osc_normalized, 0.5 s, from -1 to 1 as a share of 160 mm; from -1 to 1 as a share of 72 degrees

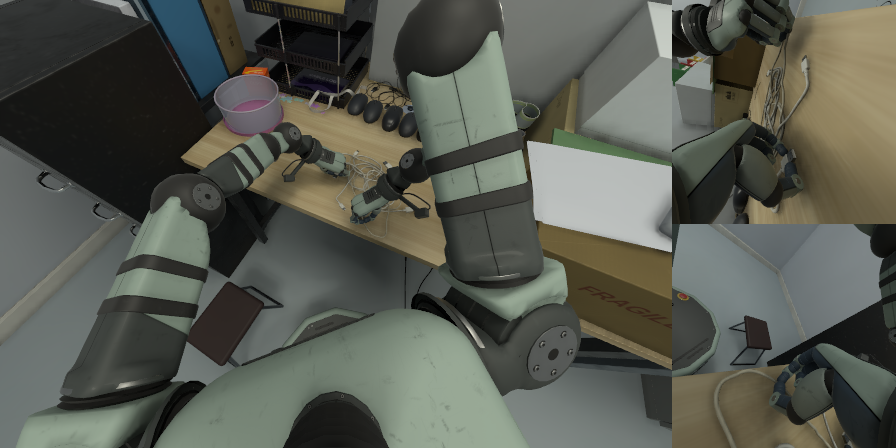R 364 -185 761, -1 1 -100, 12 99 1, 0, tips 14 33 92, 16 43 92, 6 38 53, -8 36 47. L 550 -180 750, 28 -28 -92, 56 82 -8, 5, tips 15 -25 90, 15 -50 92, 5 -36 57, -8 -34 51. Camera 116 -23 1283, 45 -16 -88, -33 -94 0

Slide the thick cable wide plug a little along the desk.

[-0.320, -0.060, 0.006, 0.000, -0.003, 0.261, 1.00, 0.000, 0.000, 0.000, 0.000, 0.000, 0.000, 0.000, 0.000, 0.000, 0.000, 0.000, 0.000, 0.000, 0.000, 0.000, 0.000, 0.000, 0.000, 1.00, 0.000, 0.000, 0.000, 0.000, 0.000, 0.000, 0.000, -0.004, -0.015, 0.000, -0.003, -0.006]
